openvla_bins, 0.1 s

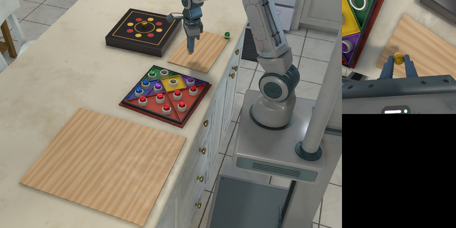R 81 -278 1749, -1 72 70, -17 -69 70, 23. Base. Camera 1096, 0 -72 -69

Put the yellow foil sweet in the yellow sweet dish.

118 142 113 128 128 128 47 128 128 128
